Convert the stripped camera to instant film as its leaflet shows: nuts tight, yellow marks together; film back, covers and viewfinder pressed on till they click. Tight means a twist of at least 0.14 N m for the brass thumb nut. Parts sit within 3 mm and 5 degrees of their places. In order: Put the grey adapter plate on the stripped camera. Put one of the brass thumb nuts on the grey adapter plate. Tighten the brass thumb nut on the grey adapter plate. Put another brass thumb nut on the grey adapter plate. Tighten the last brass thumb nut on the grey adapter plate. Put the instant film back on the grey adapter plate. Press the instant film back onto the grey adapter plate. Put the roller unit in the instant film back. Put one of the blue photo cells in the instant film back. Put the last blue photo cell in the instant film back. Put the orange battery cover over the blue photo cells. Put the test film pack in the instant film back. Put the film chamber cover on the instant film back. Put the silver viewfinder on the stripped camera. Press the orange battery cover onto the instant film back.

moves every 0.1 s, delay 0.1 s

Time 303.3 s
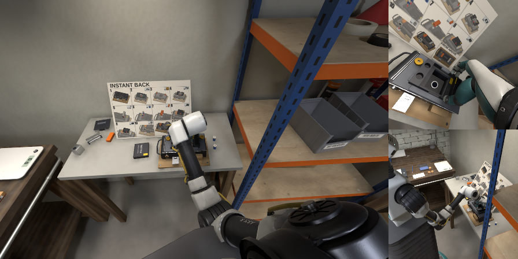C545 R501642382500600502495498600064t515507625i524586625m506586625r490540566l479539559e522624286 E474546

R500488499499498500500m500500501
R500483499500493500500t500505500i499497500m500497500r500500499l500500499
R499483499500488500500t500511499i499494500m500493499r500500497l500500498
R499486498500488500500t500499499i499500500m500501499r500501500l500500501
R499489498500491500500i500502500m500503500r500500501l500500501
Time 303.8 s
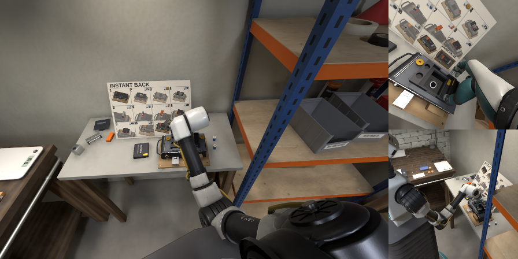C545 R501637381500600501485499599057t515512625i523584625m506583625r490540565l479539558e523623288 E474546

R500492498500494500500
R499495499500496500500
R499497499
hold
hold
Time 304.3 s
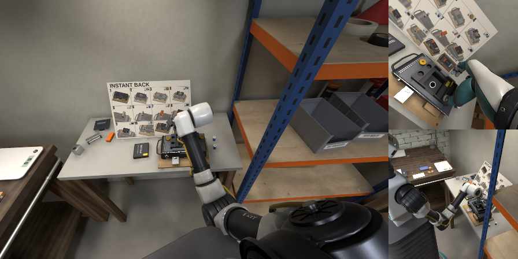C545 R501634381500600501475499597064t515507624i523586625m506586625r490540566l478539559e525623290 E474546

B501502501
B505509506
B511519512
B517530518
B522539523
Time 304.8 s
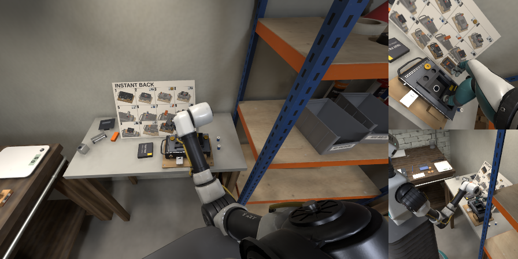C545 R499633381500600501475499597064t515507624i523586625m506586625r490540566l478539559e524623290 E474546

B526547528
B529552532
B531556534
B532559536
B532560536
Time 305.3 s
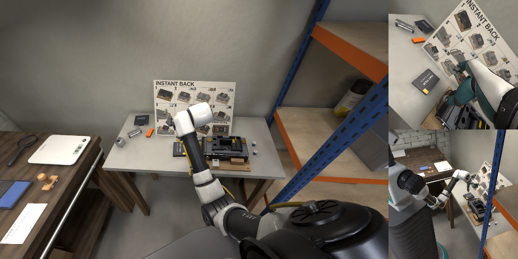C545 R500634381500600501475499597064t515507624i523586625m506586625r490540566l478539559e528623289 E474546

B532559536
B530555533
B527549530
B523542526
B518533521
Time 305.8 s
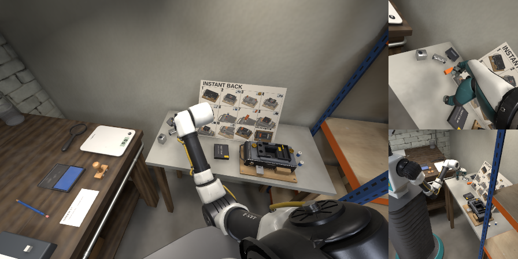C545 R502634381501600501475499597064t515507624i523586625m506586625r490540566l478539559e530623289 E474546

B513524514
B508514508
hold
hold
hold
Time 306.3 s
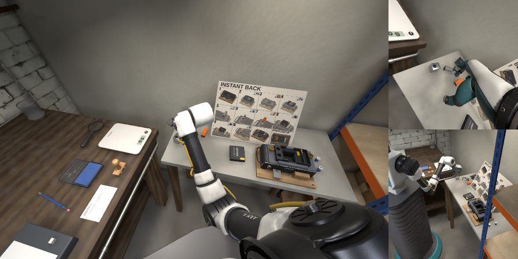C545 R502634381501600501475499597064t515507624i523586625m506586625r490540566l478539559e526623290 E474546

hold
hold
hold
hold
hold
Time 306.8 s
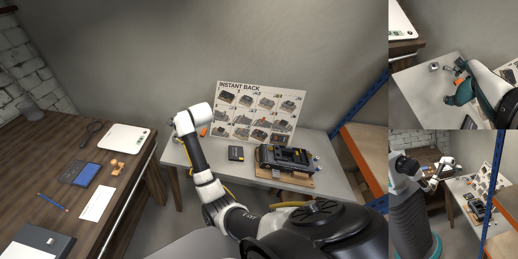C545 R501634381500600501475499597064t515507624i523586625m506586625r490540566l478539559e525623290 E474546

hold
hold
R499502507500498500500t500507500i500496500m500495500
R497507517500496500500t500514500i500488500m500488500
R496512530500494500500m500488500
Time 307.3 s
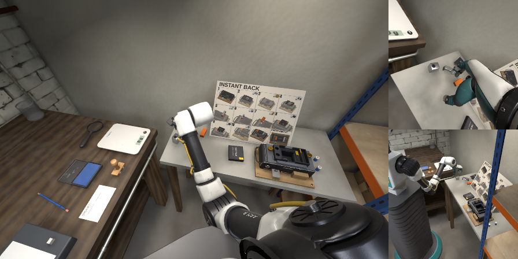C545 R501635384500600501473499596059t515510624i523584626m506584625r490540566l478539559e525623291 E474546

R496515537500492500500t500502500i500499500m500499500
R496517543500491500500t500510498i500496499m500495498r500500499l501500499
R496518544500491500500t500502500i500496500m500496500r500500501l501500500
R496516540501492500500i500495500m500495500r500500501
R497512531501493500500t500504500i500497500m500497500r500501500
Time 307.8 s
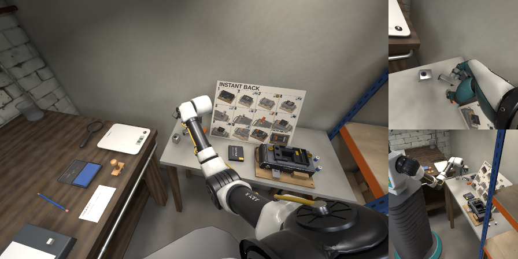C545 R499644404501600499460501591035t515523624i523573625m506573625r490540566l479539559e528614306 E474546

R497507520501495501500t501517496i499492498m500493497r500500497l500500498
R498503512501497501500t500503500i500497500m500498500r500500499l499500500
R499501506t499494501i501502500m500502501r500500501l500500501
R499499502501499500500i501505501
R499498500t500494501
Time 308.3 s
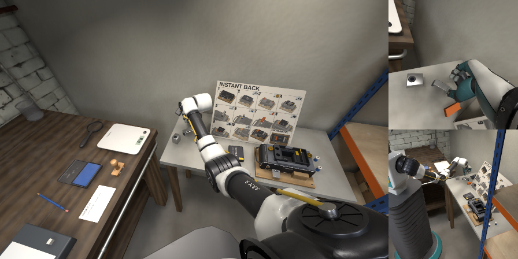C545 R498648413500600500454500589030t515525624i524570625m506570625r490540566l479539559e527606314 E474546

hold
hold
R499509499
R500520499
R500525498
R500521499
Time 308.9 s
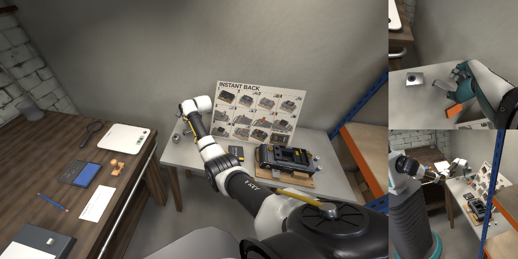C545 R498652413500600500453500588035t515522624i524572625m506572625r490540566l479539560e526606315 E474546

R499515499
R499508499
R499502498
hold
hold
